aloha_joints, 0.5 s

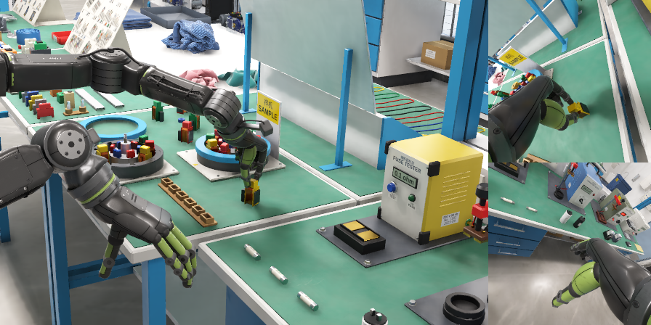R joints 97 97 -81 128 -105 75 -138, 382 -402 192, 1 1 -100, 99 -16 0, 96, tips 15 -12 123, 21 106 124, 4 106 125, -13 107 122, -28 104 102. L joints 86 20 -95 62 53 -82 92, 659 193 62, 0 0 -100, -71 -70 0, 8, tips 15 -30 124, 16 -62 126, 6 -44 74, -10 -40 66, -22 -39 60. Torso joints 379. Base. Camera 335 -1310 733, 18 91 -38, 98 -18 3
[1.505, 0.356, -1.658, 1.083, 0.920, -1.432, 1.600, 0.08, 0.015, -0.030, 0.124, 0.016, -0.062, 0.126, 0.006, -0.044, 0.074, -0.010, -0.040, 0.066, -0.022, -0.039, 0.060, 1.688, 1.685, -1.406, 2.238, -1.832, 1.303, -2.404, 1.00, 0.015, -0.012, 0.123, 0.021, 0.106, 0.124, 0.004, 0.106, 0.125, -0.013, 0.107, 0.122, -0.028, 0.104, 0.102, 0.379, 0.000, 0.000, 0.000]

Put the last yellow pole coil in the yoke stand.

[1.506, 0.355, -1.658, 1.082, 0.920, -1.432, 1.600, 0.00, 0.015, -0.039, 0.122, 0.017, -0.051, 0.123, 0.006, -0.044, 0.072, -0.010, -0.040, 0.064, -0.021, -0.039, 0.058, 1.688, 1.686, -1.406, 2.237, -1.832, 1.303, -2.404, 1.00, 0.015, -0.012, 0.123, 0.021, 0.106, 0.124, 0.004, 0.106, 0.125, -0.013, 0.107, 0.122, -0.028, 0.104, 0.102, 0.379, 0.000, 0.000, 0.000]
